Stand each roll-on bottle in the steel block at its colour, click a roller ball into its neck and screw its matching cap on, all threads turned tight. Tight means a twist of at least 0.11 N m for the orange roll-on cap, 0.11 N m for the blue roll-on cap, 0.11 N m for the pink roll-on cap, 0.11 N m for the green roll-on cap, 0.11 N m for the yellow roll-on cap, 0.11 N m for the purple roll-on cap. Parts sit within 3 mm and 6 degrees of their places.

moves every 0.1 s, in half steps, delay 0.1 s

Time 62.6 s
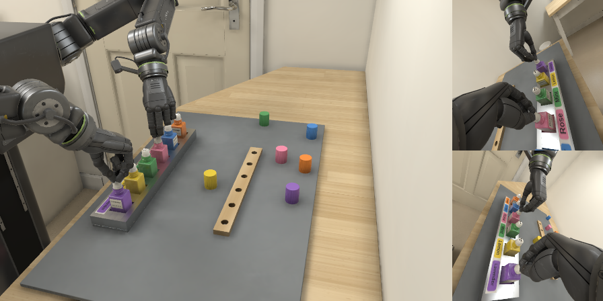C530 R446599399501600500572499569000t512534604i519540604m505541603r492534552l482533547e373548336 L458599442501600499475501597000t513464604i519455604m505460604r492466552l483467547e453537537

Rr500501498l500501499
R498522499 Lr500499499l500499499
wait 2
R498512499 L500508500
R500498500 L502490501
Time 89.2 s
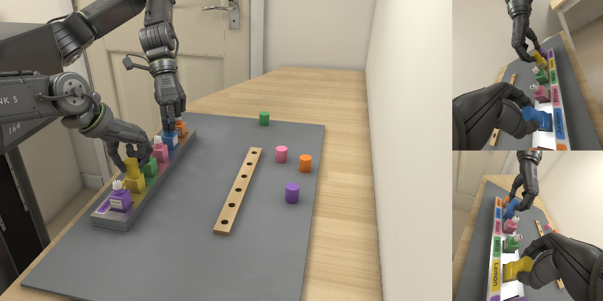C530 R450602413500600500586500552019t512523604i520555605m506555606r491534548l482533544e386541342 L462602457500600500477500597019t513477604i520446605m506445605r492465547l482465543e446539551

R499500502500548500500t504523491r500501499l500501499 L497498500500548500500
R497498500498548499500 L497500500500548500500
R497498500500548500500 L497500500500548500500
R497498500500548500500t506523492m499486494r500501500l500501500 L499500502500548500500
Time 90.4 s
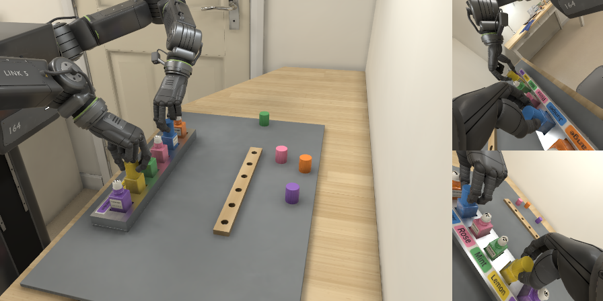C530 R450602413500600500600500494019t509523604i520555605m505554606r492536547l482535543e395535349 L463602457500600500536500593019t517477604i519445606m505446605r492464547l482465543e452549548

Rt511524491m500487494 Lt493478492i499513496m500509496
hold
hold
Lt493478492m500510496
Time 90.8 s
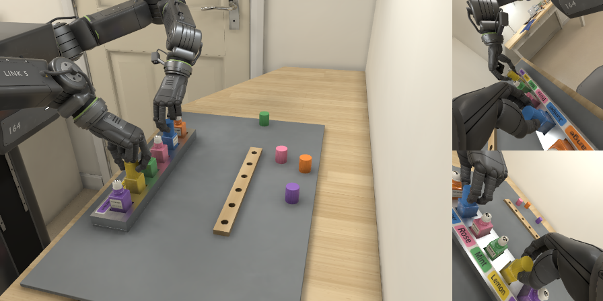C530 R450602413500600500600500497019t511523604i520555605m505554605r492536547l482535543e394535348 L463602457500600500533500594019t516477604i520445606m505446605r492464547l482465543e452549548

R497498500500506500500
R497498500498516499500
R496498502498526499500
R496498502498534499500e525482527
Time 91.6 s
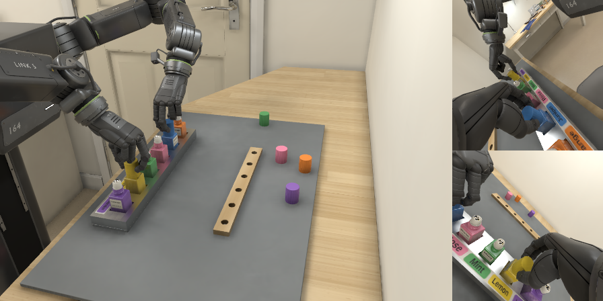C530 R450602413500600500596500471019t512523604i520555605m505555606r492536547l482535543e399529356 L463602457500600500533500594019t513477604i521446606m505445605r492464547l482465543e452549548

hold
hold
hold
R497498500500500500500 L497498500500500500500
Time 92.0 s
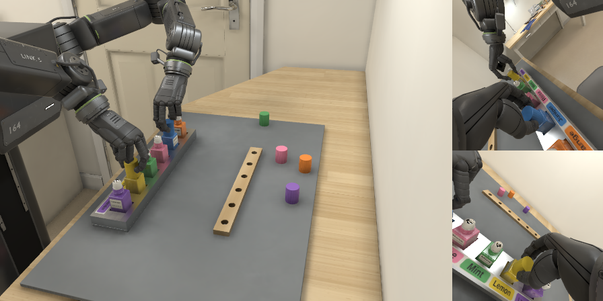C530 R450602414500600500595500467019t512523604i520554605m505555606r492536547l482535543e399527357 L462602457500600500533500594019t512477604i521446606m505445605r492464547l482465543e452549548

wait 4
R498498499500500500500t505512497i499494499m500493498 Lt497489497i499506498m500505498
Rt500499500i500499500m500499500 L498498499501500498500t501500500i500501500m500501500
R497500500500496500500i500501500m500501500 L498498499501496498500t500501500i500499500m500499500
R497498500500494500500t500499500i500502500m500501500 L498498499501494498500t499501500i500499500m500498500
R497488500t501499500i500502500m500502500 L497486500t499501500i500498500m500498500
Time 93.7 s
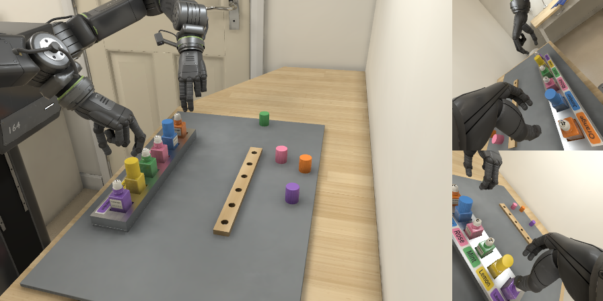C530 R447589404499600500600501509039t513514604i520565606m506565605r492534552l482533548e378533342 L480593468500600500484500599036t513485604i520436606m505436606r492466553l482467549e445545557

R478498419501436498500 L632534587501418498500r500500502e489508516
R481504433500446497500r500500502 L634534588501418498500e497504505
R485510448498456499500 L632534587501418498500e505504496
R490514466498470499500 L627532584501420498500e514516490
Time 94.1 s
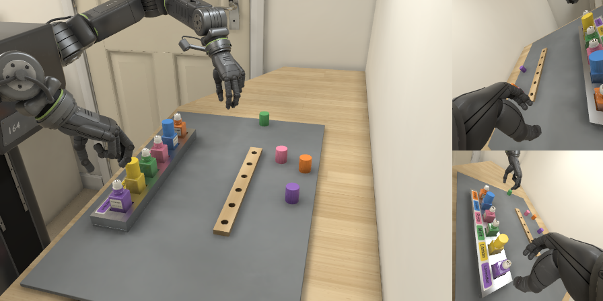C530 R444589392500600501591499541040t513513604i520565606m506566605r492534555l482533550e364546335 L503598482499600500441500581037t513485605i520436606m505436606r492466555l482467550e443546559

R493514478499482502500r500499501 L618532580501426498500e519514484
R495510489 L596538565502436497500e521514480
L572540550502448497500e520508478
L543538530502464497500e516512484
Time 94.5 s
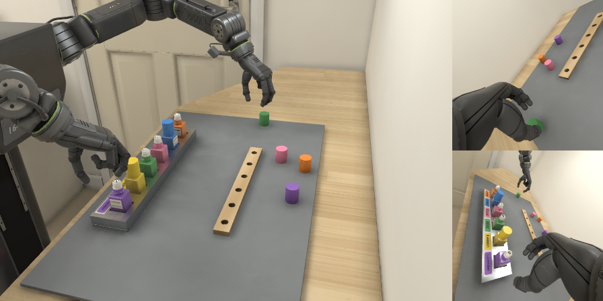C530 R443591389500600501588500548040t513513604i520565606m506566605r492534556l482533550e362548334 L520604493499600500415499553037t513485605i520436606m505436606r492466555l482467550e446548556

L522534518501478498500
hold
L502510501
hold
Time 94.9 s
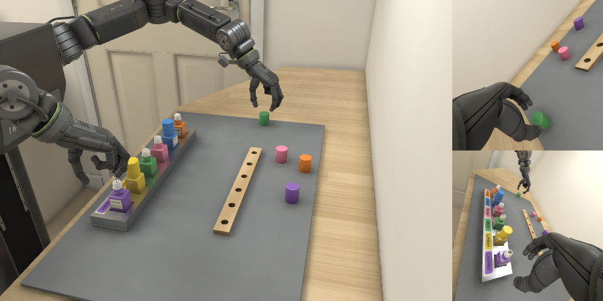C530 R443591389499600500588500548040t513513604i520565606m506566605r492534556l482533550e362548334 L523608495499600500410499544037t513485605i520436606m505436606r492466555l482467550e447550555

L498500499
hold
hold
L498506499
L498516499
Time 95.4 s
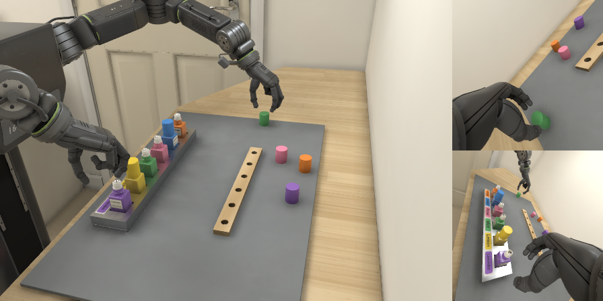C530 R443591389499600500588500548040t513513604i520565606m506566605r492534556l482533550e362548334 L523609495500600500410500544037t513485605i520436606m505436606r492466555l482467550e448550555

L498528499
L499536502t500497500i500505499m500504499
L499534502t500495500i500507499m500506499
L499526502t500495500m500506500
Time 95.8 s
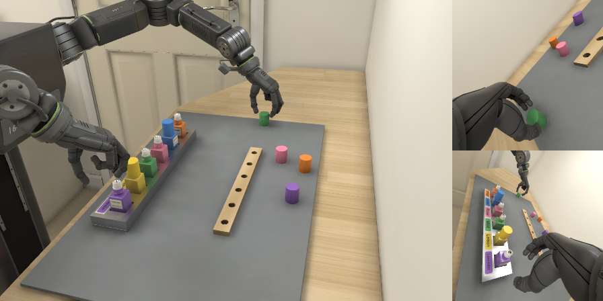C530 R443591389499600500588500548040t513513604i520565606m506566605r492534556l482533550e362548334 L524615495500600500410500544028t513482605i520442605m505441605r492466555l482467550e448552555

Lt500495500i500504500m500505500
L497506500t500496500i500504500m500505500
Lt500495500i500504500m500505500
Lt500496499i500501500m500502499
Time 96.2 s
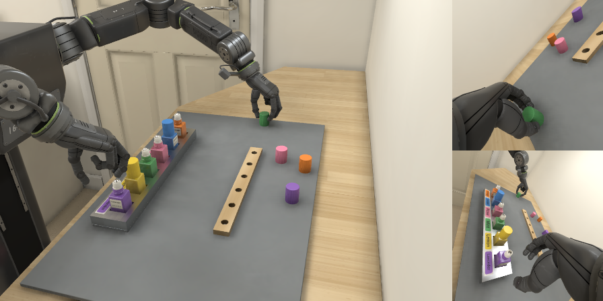C530 R443591389499600500588500548040t513513604i520565606m506566605r492534556l482533550e362548334 L523616495500600500410500544022t513480605i520445605m505445606r492466555l482467550e449553554

Lt501487497i499504499m500505498r500500499l500500499
L498498499t502478493i499508497m499509496r500500498l501500498
L497486498500498500500t502476491i498511496m499511495
L490472493500496500500i498512496m499512495r500500498l501500498
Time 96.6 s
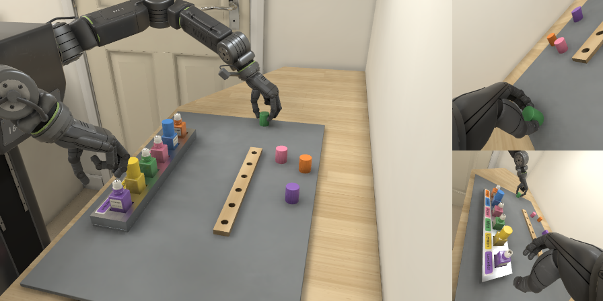C530 R443591389499600500588500548040t513513604i520565606m506566605r492534556l482533550e362548334 L523616495500600500410499544020t513477604i520445605m505445605r492466554l483467548e449553554

L471454475500490500500r500500498l500500498
L448444452500482500500t502478492r500500498
L422444423500476500500r500500498l500500498e500456483
L401450404501470498500e506452470
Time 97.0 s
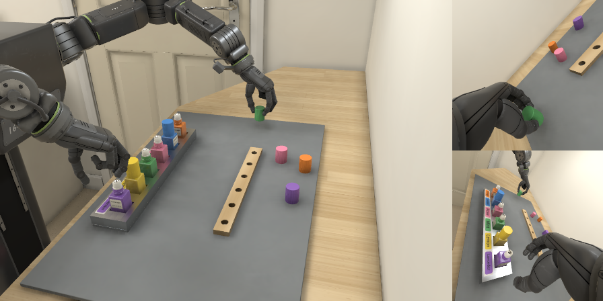C530 R443591389499600500588500548040t513513604i520565606m506566605r492534556l482533550e362548334 L516608488500600500407500536019t513477604i520445605m504445605r492466551l482467546e448548554

L389456393500468500500t501478492r500500498l500499498e514448451
L385460388500468500500e521448434
L384462387500468500500r500500498e525444415
L382462386500468500500e524438395
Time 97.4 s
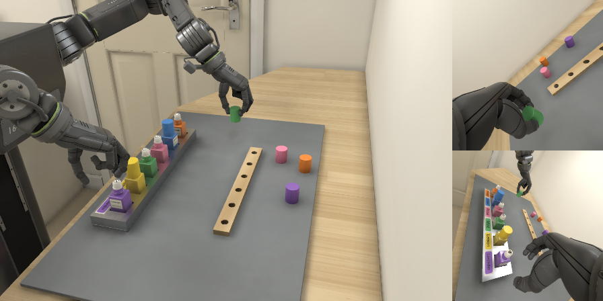C530 R443591389499600500588500548040t513513604i520565606m506566605r492534556l482533550e362548334 L498601470500600500402500518019t513477604i520445605m504445605r492466549l482466544e450539545

L380462385500468500500e509412372
L382462386499468502500r500499499l500499499e484386348
L381462388502468501500e460378333
L381462390502468501500e433380327
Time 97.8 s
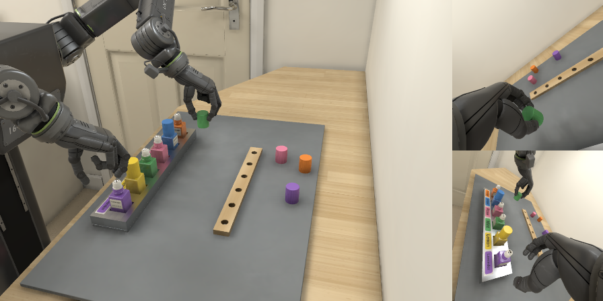C530 R443591389499600500588500548040t513513604i520565606m506566605r492534556l482533550e363548334 L479594451500600500400500500019t513477604i520445605m504445605r492465548l482465543e449522522

L388466395502468501500e422406336
L396470401499470502500t501478492r499499499e425436355
L410484415499474502500e437464381
L428496432499480502500e456486406
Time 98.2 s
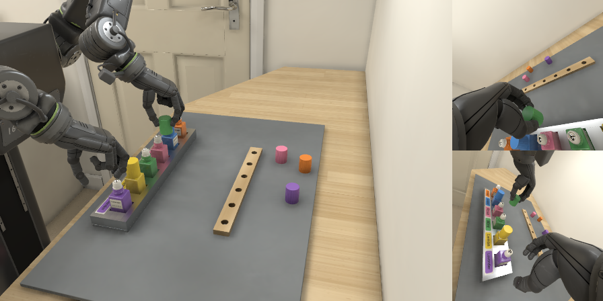C530 R443591389499600500588500548040t513513604i520565606m506566605r492534556l482533550e363548334 L461589434500600501402501482019t513477604i520445605m504445605r491464547l482465543e437509497

L450510456499488502500e481502436
L471516475499492502500e502514462
L487514491e510514482
Le507510493
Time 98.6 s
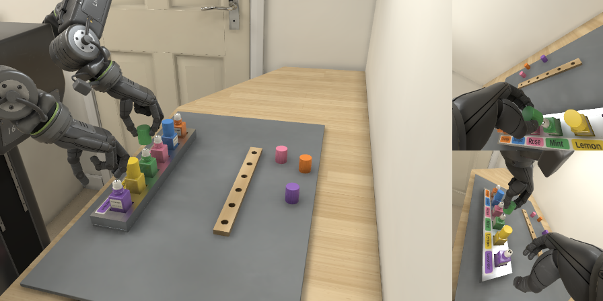C530 R443591389499600500588500548040t513513604i520565606m506566605r492534556l482533550e363548334 L454592428500600500403500476019t512477604i520445605m504445605r491464547l482465543e435510488

hold
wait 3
L499500504
hold
L499498504
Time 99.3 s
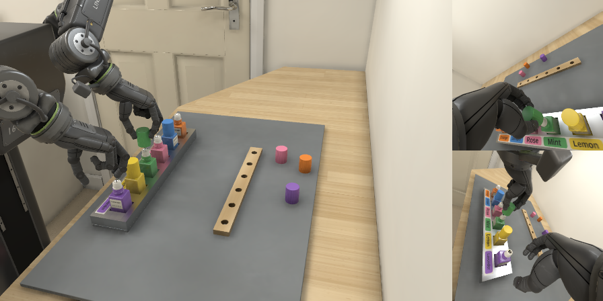C530 R443591389499600500588500548040t513513604i520565606m506566605r492534556l482533550e363548334 L454592428499600500403500476019t512477604i520445605m504445605r491464547l482465543e435510488

hold
hold
R499498502498500499500 L498510503
L497520505
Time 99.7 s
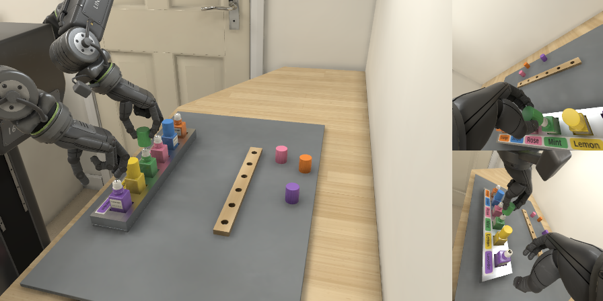C530 R443591389500600500588500548040t513513604i520565606m506566605r492534556l482533550e363548334 L454592428499600500403500476019t512477604i520445605m504445605r491464547l482465543e435510488

L497534505500500497500e520522489
L498540503e531532490
L498538503e531532490
L499530502500508500500t500478492i499513496e516518494
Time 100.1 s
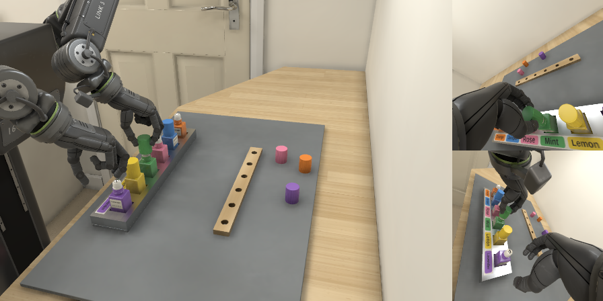C530 R443591389500600500588500548040t513513604i520565606m506566605r492534556l482533550e363548334 L454598428501600500403501476019t512477604i520445605m504445605r491464547l482465543e439514487

L499516502499546502500e513502526
L498506503500592500500e527502570
L498502506500626500500e558528613
L498502506500640500500
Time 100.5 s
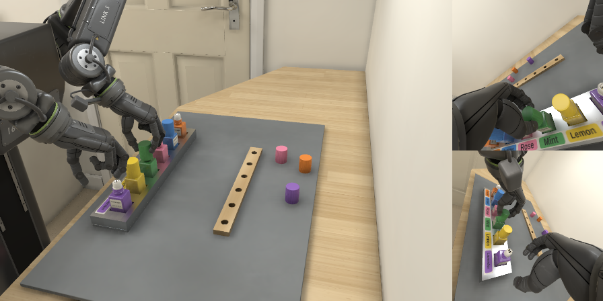C530 R443591389500600500588500548040t513513604i520565606m506566605r492534556l482533550e363548334 L454600428500600501401500516019t511477604i521446605m504445605r491464547l482465543e443516495

L499502504499644502500
L499502504497644500500e537548618
L498502506497636500500
L498502506498624499500
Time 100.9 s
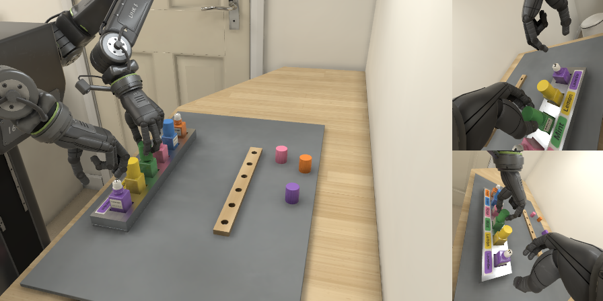C530 R443591389500600500588500548040t513513604i520565606m506566605r492534556l482533550e362548334 L454600428499600501444499583019t511477604i521446605m504445605r491464547l482465543e451523515

L499502504497616500500
L503502502496612499500t503478492i497512496
L503502502496612502500e551618528
L502502504497622500500
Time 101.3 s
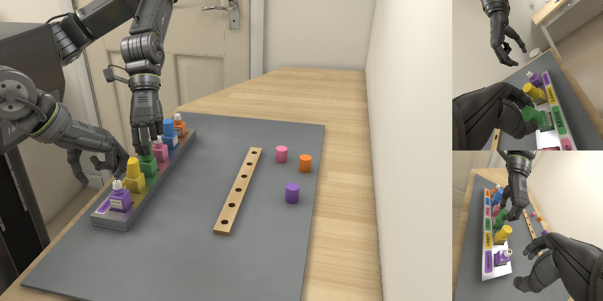C530 R443591389500600500588500548040t513513604i520565606m506566605r492534556l482533550e362548334 L454600428501600501506499600019t512477604i520446605m504445605r491464547l482465543e457536522

L500502503499632502500
R499500502 L500502503498642503500e533600438
L499502502498642503500t501481494i499511497m501510497e522570408
L498502503498610503500t500492498i499505499m501504499
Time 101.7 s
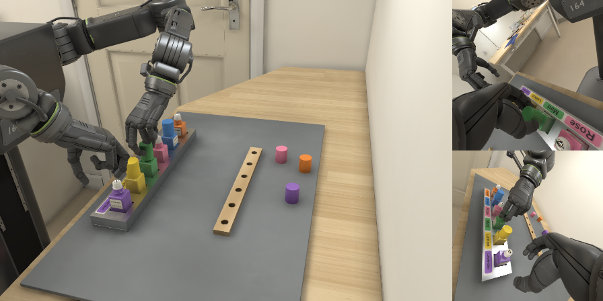C530 R443591389500600500588500548040t513513604i520565606m506566605r492534556l482533550e362548334 L455600428501600501574499567019t513477604i520445605m505445605r491464547l482465543e463553515

Lt500501500i499500500m499500500e504514449
Lt500501500i500499500m499499500
L499500504t500501500i500498500m499498500
L500490503500500500500t500502500i500498500m500498500
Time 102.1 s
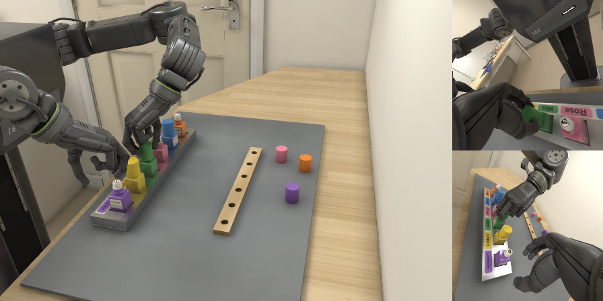C530 R443591389500600500588500548040t513513604i520565606m506566605r492534556l482533550e362548334 L454601428500600500589500545024t513479604i520443605m504443605r491464547l482465543e463554509

L499474502500496500500t500504500i500496500m500496500
R500496507501494498500 L503450502500484500500t500506500i500494500m501494500r500502502l500501503
R501494516501486498500 L512430504500466500500r500502505
R506490533500470500500 L539424507500446500500r500501504l501502503e490456535
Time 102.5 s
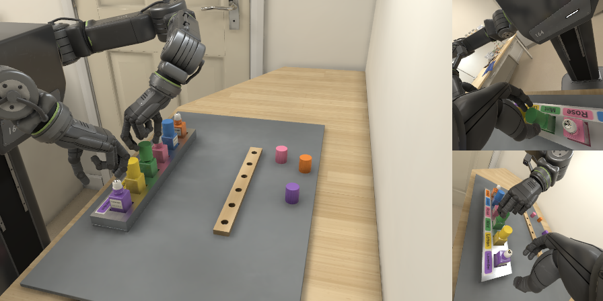C530 R444591390500600500586500551040t513513604i520565606m506566605r492534556l482533550e363548334 L455594428500600500586500552034t513484604i519437605m505437605r491466549l481466545e463551510

R512486550500456500500 L569430509500432500500t500501500l501501504e487454540
R517482566500438500500 L597452511500422500500r500500502e488466538
R521480575500426500500 L613476513500418500500e492480533
R522478584500418500500 L622496514498418499500r500500502l500500501e495492528
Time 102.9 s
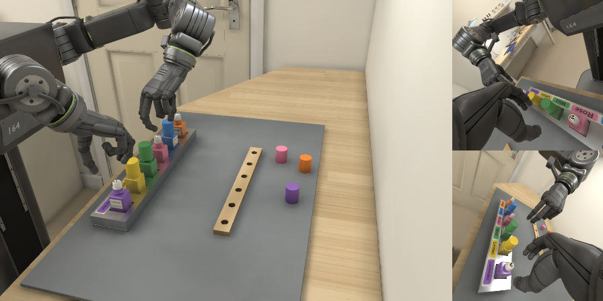C530 R446589399500600500566500575040t513513604i520565606m506566605r492534556l482533550e372544337 L469585430500600501557500582036t513485604i519436605m505437605r491466553l482467549e461545517

R523476586501416498500 L623512515498418499500r500500502l500500501e496494519
R523480589501416498500 L623524515498416499500e498494510
R523486589503416500500 L622532514498416499500r500500502
R521504588503416500500 L620536513500416497500r500500501
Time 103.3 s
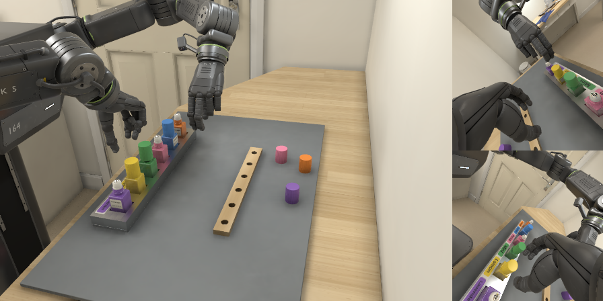C530 R451585413500600499523501597040t513513604i520565606m506566605r492534556l482533550e390541344 L490588431499600500512500599036t513485604i519436605m505437605r491466555l482467550e460544519

R520520583503414500500e614522565 L620540513500416497500
R516540567501418498500e600530563 L620542513500416497500
R512554552501422498500e589536562 L618542512500416497500
R506560533501432498500e569540551 L618542512500418497500
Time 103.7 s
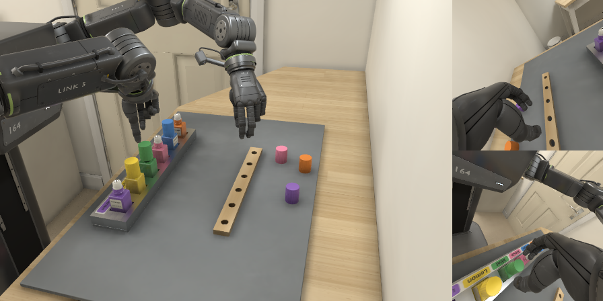C530 R454591425500600500476500597040t513513604i520565606m506566605r492534556l482533550e408545354 L510595433499600500464500593036t513485604i519436605m505437605r491466555l482467550e461544516

R502558521500444500500 L617542511501418498500
R500546510500458500500 L614540511501420498500
R499534504500472500500 L608538509502424497500
R499520502500484500500 L592536508502434497500
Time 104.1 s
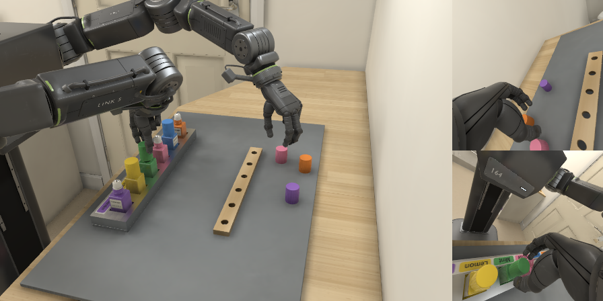C530 R455599428500600501450499586040t513513604i520565606m506566605r492534556l482533550e415551360 L530602435498600499426499568036t513485604i519436605m505437605r491466555l482467550e461547504

R497510500 L571534506501444496500e504558425
L548530504501460496500e503556443
L528526502501476496500
L512520504501488498500
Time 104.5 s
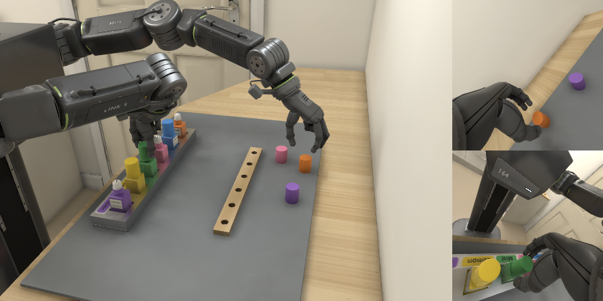C530 R455601428500600501447499585040t513513604i520565606m506566605r492534556l482533550e416552360 L541607436500600499411500546036t513485604i519436605m505437605r491466555l482467550e462554494

hold
hold
hold
hold
hold
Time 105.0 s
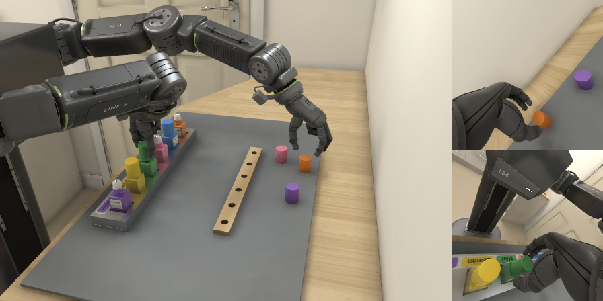C530 R455601428500600500447499585040t513513604i520565606m506566605r492534556l482533550e416552360 L541609436500600500410500544036t513485604i519436605m505437605r491466555l482467550e462556493

hold
L493498500
hold
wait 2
R497500500500498500500t500502500i500498500m500498500 L496508499
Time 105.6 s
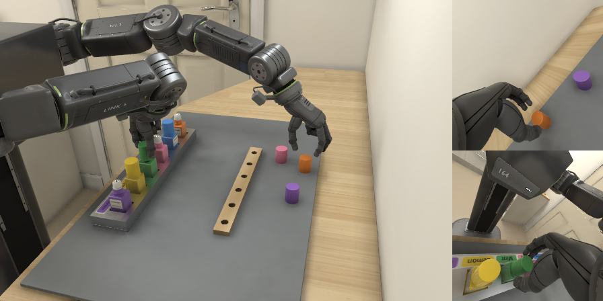C530 R455601428500600500447499585040t513513604i520565606m506566605r492534556l482533550e416552360 L541609436500600500410500544036t513485604i519436605m505437605r491466555l482467550e462555493

Rt500504500 L496516499
Rt501511498i499494499m500494499r500500498l500501499 L496530499
Rt500504500i500495500m500496500r500501500l500501500 L496536499t500497500i500503500m500503500
Rt500503500i500495500m500495500 L494532501t500495500i500505500m500505500
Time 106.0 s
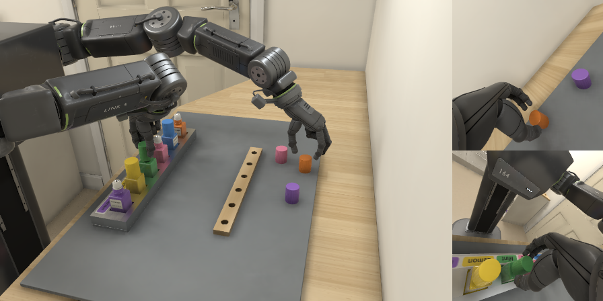C530 R455601428500600501446499584029t513520604i520561605m506562605r492534555l482533549e416552360 L541612435500600500410500544036t513485604i519436605m505437605r491466555l482467550e462558493

R499498502498502499500t499501501i500496500m500496500r500500501l500500501 L496524502
Rt500503500i500495500m500495500 L496514502t500496500i500505500m501505500
Rt500504500i500495500m500495500 Lt500496500i500505500m501505500
R497498500501500498500t500499500i499500500m500495500 Li500505500m500505500
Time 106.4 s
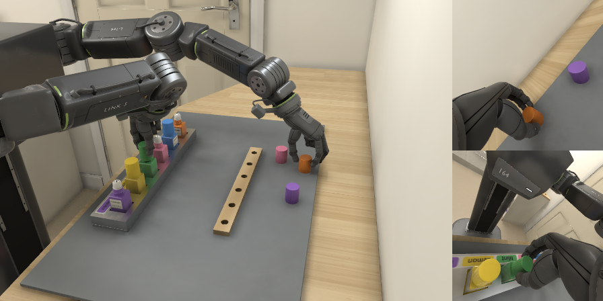C530 R455601428500600500447500585023t513521605i520557606m506556605r492534556l482533550e416552360 L541616435500600500410500544025t513480604i519443605m505443605r491466555l482467550e462559493

Rt500505499i499497499m500498499 Lt500501500i500505500m499500500
Rt501515496i499493498m499495498r500500498l500500498 Lt500496499i500502499m500502499
Rt502524492i499489497m499492496 L496496502t501485496i499505498m500506497r500500498l500500499
Rt502524492i499488497m499490496r500500497l501500498 L496484502500498500500t502477493i499508497m500510496l501500498
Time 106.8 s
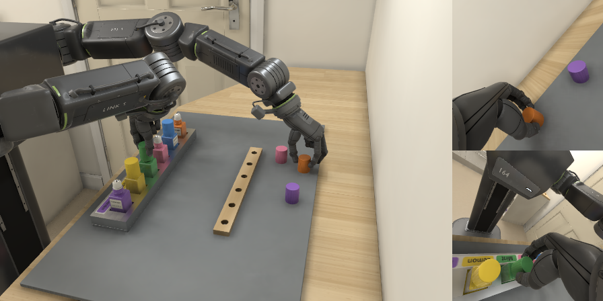C530 R455601428500600501447500585020t513522604i520556605m505555605r492534555l482533549e415552360 L541616435500600500410500544022t513480604i520446605m505445605r491466555l482467550e462560493

Ri498487496m500489495l501500498 L491468503500494500500t502480494i499509497r500500497
Rr500500498 L472442512500486500500t502480494i499510497m499510496l501499498e502454533
Rr500500498l500500498 L450424523500480500500r500500498l501500498e498426562
Rr500500498l500500498 L415416541500472500500t502479493i498511497m500511496r500500498l500500498
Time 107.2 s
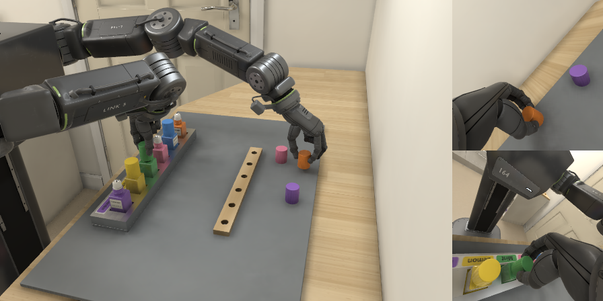C530 R455601428500600501447500585019t513523604i520555605m505555605r492534552l483533547e415552360 L539611436500600500408500540020t513478604i520446605m505445605r491466552l482467547e462552498

L386422555500468500500t502478492r500500498l500500498e478396604
Rr500500498l500500498 L364438566500464500500i498511496r500500498l500500498e469404608
L353450571500462500500r500500498e462418600
L348464572502462501500e457426587
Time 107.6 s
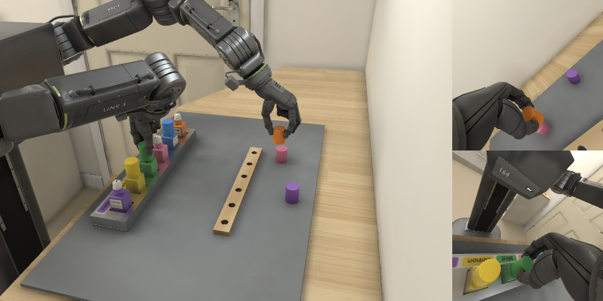C530 R455601428500600501447500585019t512523604i520555605m505555605r492534550l482533545e415552360 L521599445501600500403501523020t513477604i520446605m506445605r492466550l482467545e457535516

Rr500501498l500501499 L346470573500462503500m499512495r500499498l500499499e453434574
L345476572500462503500e451442566
L346478573500462503500e446442553
L350478571502464504500e446444543
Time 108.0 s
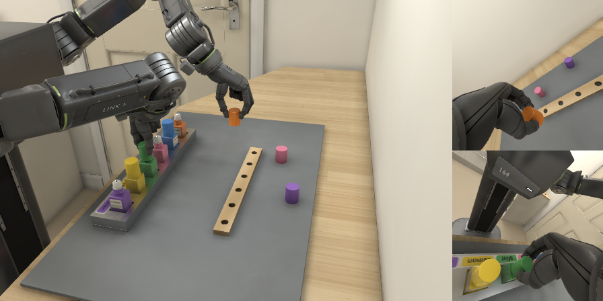C530 R455601428500600501447500585019t512523604i520555605m505555605r492534548l482534544e415552360 L496594457501600499400501501019t513477604i519446605m505445605r492466548l482466544e449524528

Rr499501499l500501499 L361480566503466502500e442440530
L380486557503470502500e443442516
L401492548503476502500e453454508
L431502532502482504500e471472504
